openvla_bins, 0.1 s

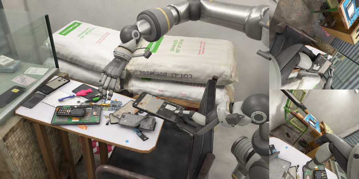R -67 8 831, -11 89 44, -45 35 -82, 81, tips 13 -9 104, 18 85 105, 3 88 105, -10 88 102, -23 84 88. L 112 70 656, -87 -36 34, 17 -86 -48, 0, tips 14 -33 104, 17 -47 106, 4 -44 105, -10 -40 103, -23 -41 92. Camera 644, 0 -82 -57

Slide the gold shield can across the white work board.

121 136 143 126 127 129 255 128 128 128 128 128 128 128 128 128 128 128 128 128 128 128 128 128 128 128 128 128 1 128 128 128 128 128 128 128 128 128 128 128 128 128 128 128
